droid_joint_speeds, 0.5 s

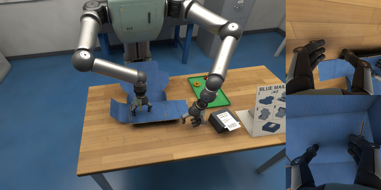R joints 78 14 -117 101 -63 -17 -91, 395 -46 20, 0 -1 -100, -6 -100 1, 80, tips 0 -50 145, 23 48 147, 0 48 147, -23 48 147. L joints 80 40 -110 80 -53 8 -142, 555 219 48, -2 -26 -97, -6 -96 26, 45, tips 0 32 145, 23 -30 146, 0 -30 146, -23 -30 147. Torso joints 831. Base. Camera 1056 -104 869, -69 8 -72, 16 99 -4

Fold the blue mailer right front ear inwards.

[0.00, 0.00, 0.00, 0.00, 0.00, 0.00, 0.00, 0.35, 0.000, 0.000, 0.000, 0.000, 0.002, -0.001, 0.000, 0.000, 0.000, 0.000, 0.000, 0.000, -0.06, 0.20, 0.02, 0.49, 0.04, -0.27, 0.18, 0.65, 0.000, 0.000, 0.000, 0.000, 0.000, 0.000, 0.000, 0.000, 0.000, 0.000, 0.000, 0.000, 0.000, 0.000, 0.000, 0.000]
